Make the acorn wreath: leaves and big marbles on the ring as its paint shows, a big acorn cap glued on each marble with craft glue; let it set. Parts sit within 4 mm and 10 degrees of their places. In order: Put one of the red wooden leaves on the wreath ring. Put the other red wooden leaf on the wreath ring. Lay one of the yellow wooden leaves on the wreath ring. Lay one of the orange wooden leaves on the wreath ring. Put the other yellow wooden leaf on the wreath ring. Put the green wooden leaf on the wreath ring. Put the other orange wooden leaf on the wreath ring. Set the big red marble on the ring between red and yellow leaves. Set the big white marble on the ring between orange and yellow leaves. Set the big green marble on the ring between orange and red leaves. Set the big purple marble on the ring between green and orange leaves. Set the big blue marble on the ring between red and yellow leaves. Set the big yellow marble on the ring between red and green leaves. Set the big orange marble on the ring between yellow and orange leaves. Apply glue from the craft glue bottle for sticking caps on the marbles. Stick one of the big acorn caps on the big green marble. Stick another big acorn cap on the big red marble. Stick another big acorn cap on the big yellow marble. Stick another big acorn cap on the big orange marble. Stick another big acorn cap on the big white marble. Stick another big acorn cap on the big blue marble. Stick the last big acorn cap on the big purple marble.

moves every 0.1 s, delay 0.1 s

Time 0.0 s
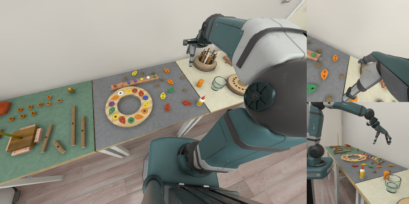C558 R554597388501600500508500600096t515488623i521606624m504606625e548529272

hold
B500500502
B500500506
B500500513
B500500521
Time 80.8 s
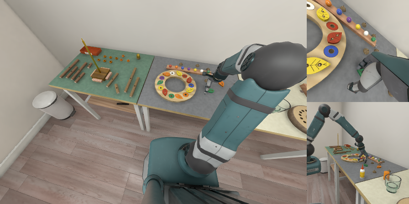C558 R596651371486594470541533585034t515513625i515580626m506544574e564539298

R495500484499501500500
R497498487
R499492493500500500500
R501486499501499499500
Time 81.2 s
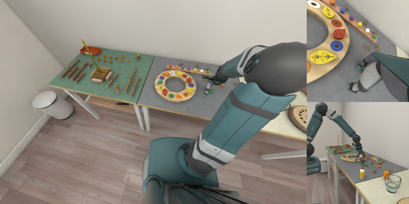C558 R594650365485594470541533585034t515513625i515580626m506544574e562536293

R504487502504495496500
R507491502507492493500
R508496501508490490500
R509497502509489489500
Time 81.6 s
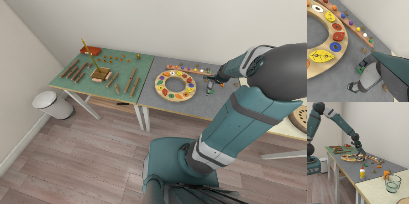C558 R596645366494597476536525590034t515513625i515580626m506544574e561534289

R510498502509488488500
R510498501509489487500
R509500501508490488500
R507502501507492489500
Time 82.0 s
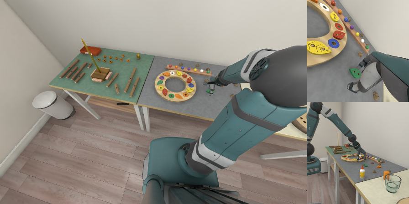C558 R600645367514598489524507597034t515513625i515580626m506544574e559533285

R506504501505494492500
R504504500503497495500
R502503500501498498500
hold
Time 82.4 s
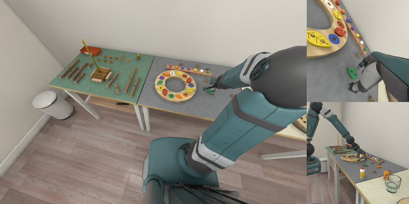C558 R603646368525597496517499599034t515513625i515580626m506544574e559533285

R500501500500500500500
hold
hold
R501493501
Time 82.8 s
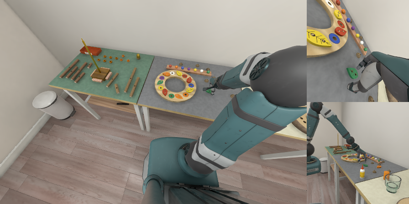C558 R603646368525597497517499599034t515513625i515580626m506544574e559533285

R503488504
R508492510500499499500
R513501516500498498500
R512508514
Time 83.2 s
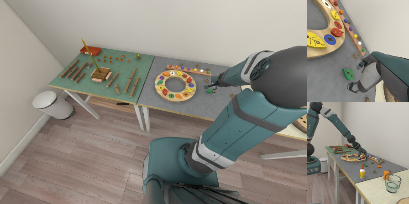C558 R605644371526596497516499599034t515513625i515580626m506544574e559533285

R507509508500499499500
R502506502
hold
hold
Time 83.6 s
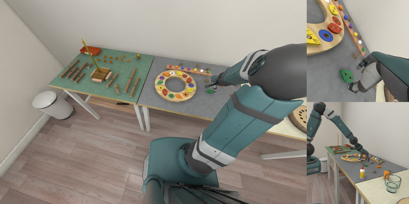C558 R608646374527596497515499599034t515513625i515580626m506544574e562535290

R500500500
R500501500
R501506500
R501511500500499500500
R500513500
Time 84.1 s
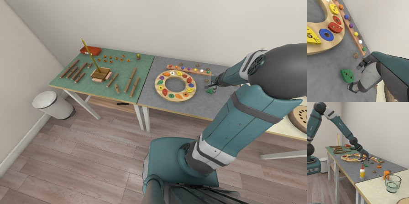C558 R608648374528596497515499599034t515513625i515580626m506544574e563535290

R500512500t500505500i500494500
R500511500500500500500
R500510500t500505500i500494500
R500506500t500505500i500493500
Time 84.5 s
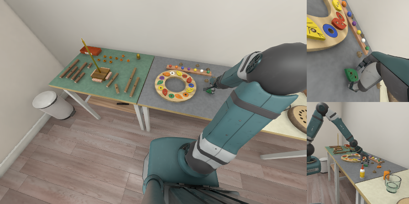C558 R608653374528596497514499599027t515517625i515575626m506544574e564537293

Rt500504500i500493500
Rt500505500i500493500
Rt500505500i500493500
Rt501505499i501495499
Rt501509498i501491497m500500498
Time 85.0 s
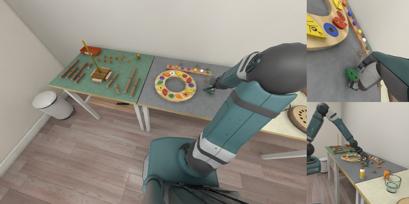C558 R608653374528596497514499599022t515519625i515569626m506544574e565537294

Rt501513497i502489496m500500497
Rm500500497
Rm500500497
R500500501i501490498m500500497
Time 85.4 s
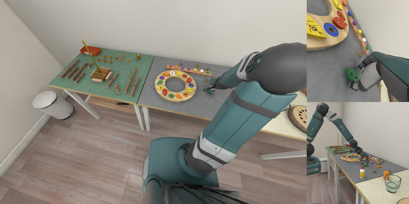C558 R608654374528596496514499599021t514519624i515567625m507544571e565537294

hold
Rt502510498i501491498m500500497
R499499500t502507499i501494499m500500497
R500496500t502506499i501495499m500500497
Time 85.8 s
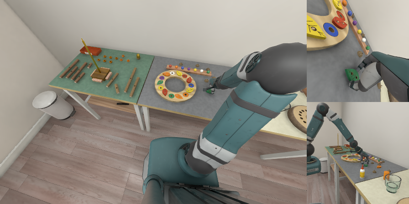C558 R608654374528596497514499599021t515520624i515568625m507544568e565537294

R499491500t501506499
R497484500500499500500t500506499
R491479502500498500500m500500501
R477477505500495500500
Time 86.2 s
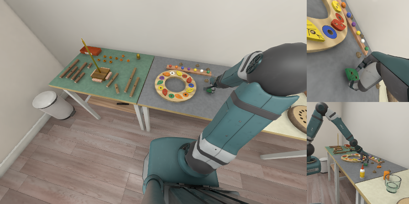C558 R608650374528596497514499599022t516520624i515569625m507544565e563536292

R462478508500492500500
R451485510500489500500
R445492511500488500500t500507500i501493499
R443497512500487501500t500508499i501492498m500500499
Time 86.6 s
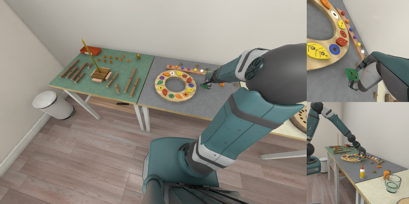C558 R594642377528596500503499600022t516520624i515569625m507544566e557533286

R441499512500487501500t500509499i501491498m500501498
R440500512500487501500t500510498i501490498
R440501513500486501500t500512498i501489498m500501498
R440501513500486501500
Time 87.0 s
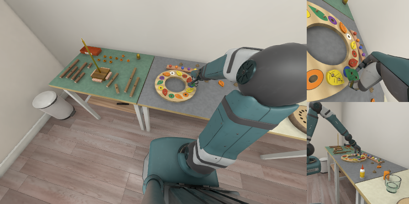C558 R572641381528596505485499599022t515520625i515568625m507545565e552532285

R440501512500487501500i501488497
R440500512500487501500m500500499
R440500512500487501500
R439501512500487501500
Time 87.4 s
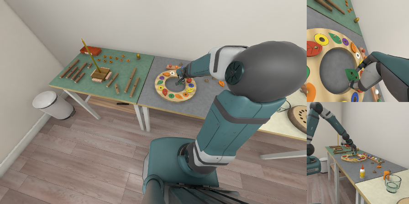C558 R549641386526596510467500594022t515520624i515568625m507545563e548533288

R440502511500488501500
R444502511500489501500
R450504510500491501500
R463506507500493501500
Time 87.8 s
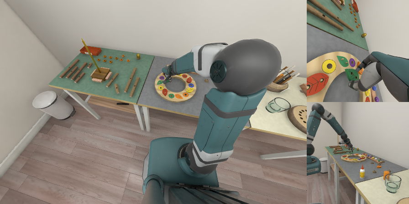C558 R526641391524596514451500587022t515520625i515568625m507545563e542535293

R477508503501496501500
R489506501t500508498i501492498
Rt500505499i501495499m500500501
Rt500506499m500499502
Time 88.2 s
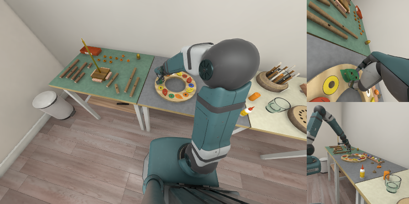C558 R515644393522596516445499584022t515520624i515568625m507545563e539537297

Rm500499503
hold
R500500499498499499500
R500501499497499499500
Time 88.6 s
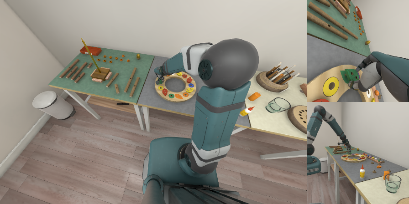C558 R515644393522596516445499584022t515519624i515568625m507544566e539537297

R499503499497500499500
R499504500497500499500
R500504500
R500505500
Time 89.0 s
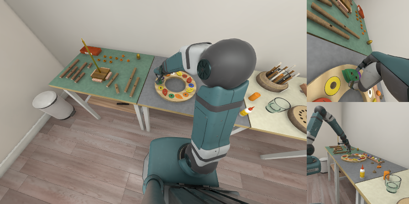C558 R515645393523597512445503583022t515519624i515568625m507544566e538537298

R500505500
R500505500
hold
hold
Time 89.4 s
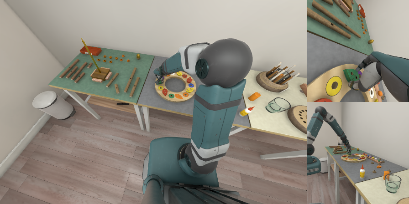C558 R515647393523597511445504583022t514519624i515568625m507544566e538538299

hold
R500502499t500503500i500497500
R500504499t500499500i500499500
Rt500498500i500502500
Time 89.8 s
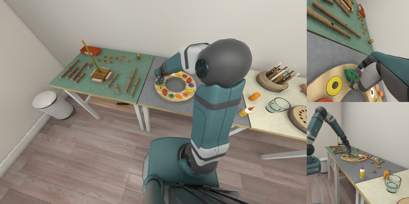C558 R515648393523597511445504583022t514520624i515569626m507544566e538538299

R500501500t500495500i500504500
Rt500492500i500510500m500500502
Rt501496500m500499505
Rt501499500i501505499m500500506
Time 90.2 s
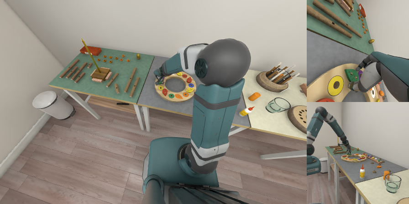C558 R515648393523597511445504583029t514515624i515574626m507544566e538538300

Rt501502500m500500505
Rm500500504
R500497500
R500493500e500493500
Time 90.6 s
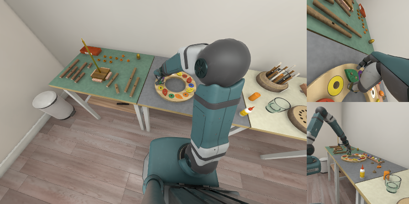C558 R515648393523597511445504583032t515514624i515579625m507544573e538538300

R500488500e500487501
R500484500e500482502
R500480500e500480500
R500475500e501478498
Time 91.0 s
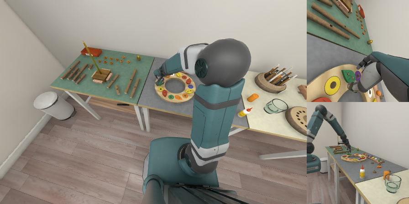C558 R515648393523597511445504583031t515515624i515579625m507543574e538538300

R500473500e501477497
R500474500e500477498
R500477500e500478500
R500479500e500479500
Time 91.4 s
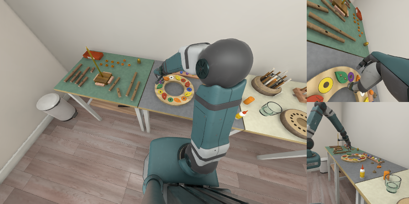C558 R515646393523597511445503583031t515515624i515579625m507543574e538538299

R500480500e500479501
R500479500e500478500
R500478500e500478500
R500479500e500479500
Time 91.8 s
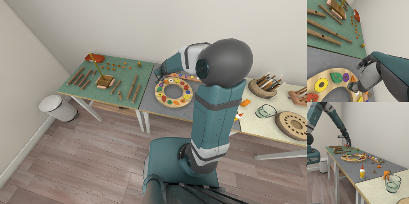C558 R515647393523597511445504583031t515515624i515579625m507543574e538538299

R500480500e500479500
R500479500e500479500
R500479500e500479500
R500478500e500479499
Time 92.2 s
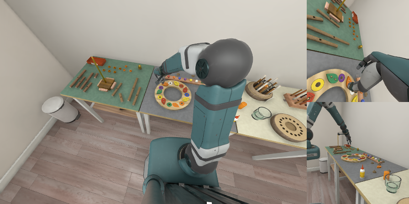C558 R515647393523597511445504583031t515515624i515579625m507543574e538538299

R500479500e500479500
R500479500e500479500
R500481500e500479501
R500479500e500479500
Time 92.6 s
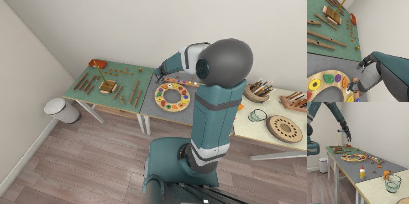C558 R515646393523597511445504583031t515515624i515579625m507543574e538538299

R500479500e500479500
R500478500e500479500
R501480499e500479500
R500479500e500479500
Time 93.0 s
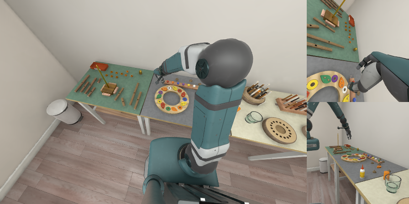C558 R514647393523597511445504583031t515515624i515579625m507543574e538538299

R500479500e500479500
R500481500e500479501
R500486500e499480504
R500491500e499487503
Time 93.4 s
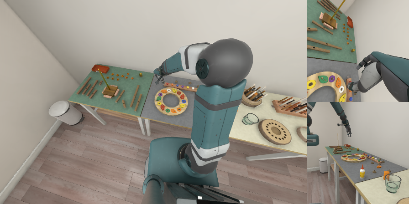C558 R515647393523597511445504583031t515515624i515579625m507543574e538538299

R500496500e500494501
hold
hold
R509503499499503500500
